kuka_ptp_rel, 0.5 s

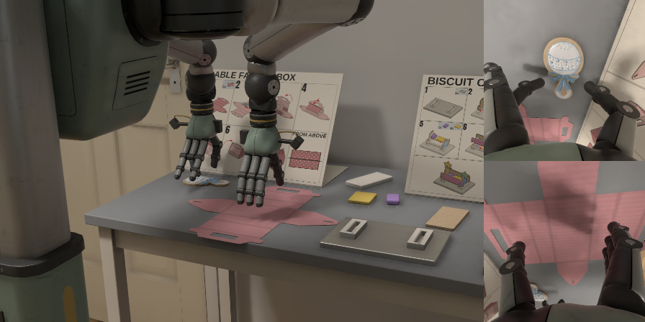R joints 90 21 -112 87 -68 1 -20, 544 -109 813, 0 0 -100, -100 6 0, 126, tips 0 -75 145, 23 74 147, 0 74 147, -23 74 147. L joints 88 1 -129 42 -60 26 -45, 680 120 800, 0 0 -100, 100 -5 0, 61, tips 0 40 138, 23 -98 134, 0 -39 140, -23 -99 133. Torso joints 730. Base. Camera -686 -665 1261, 86 43 -27, 44 -90 -4

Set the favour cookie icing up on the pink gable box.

R: PTP_REL {A1 -3.21, A2 -0.99, A3 -1.30, A4 -2.94, A5 2.60, A6 -1.69, A7 -1.67}
L: PTP_REL {A1 -3.79, A2 -2.10, A3 -1.98, A4 -4.74, A5 2.30, A6 0.90, A7 -0.86}
L: GRIP(61.8)
